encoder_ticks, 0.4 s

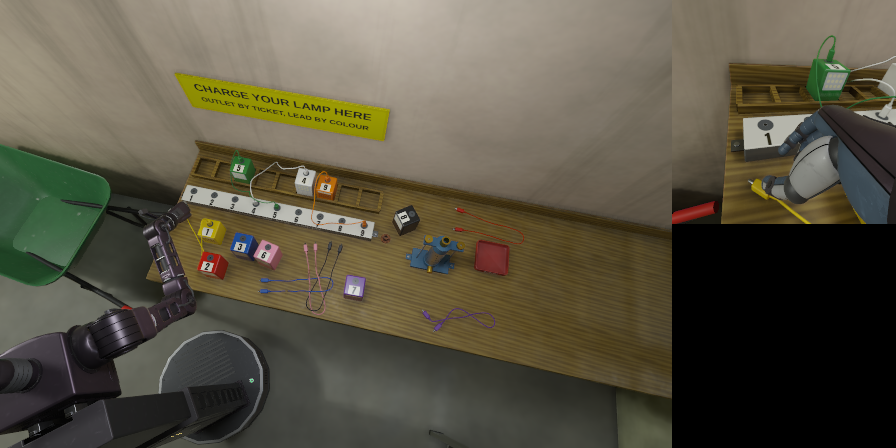R joints 13 12 4 91 -17 -65 83, 554 -315 82, 51 15 -85, 29 -96 1, 16, tips 13 19 104, 13 60 105, 5 36 62, -8 34 56, -17 33 50. Torso joints 815. Base. Camera -254 -595 1387, 34 -16 -93, -46 -89 -1
2199,2182,2093,3078,1858,1310,2989,16,13,19,104,13,60,105,5,36,62,-8,34,56,-17,33,50,815,0,0,2048

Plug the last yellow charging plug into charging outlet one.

2227,2197,2000,2948,1779,1326,3198,16,13,19,105,13,60,105,5,36,62,-8,33,55,-17,33,50,814,0,0,2048
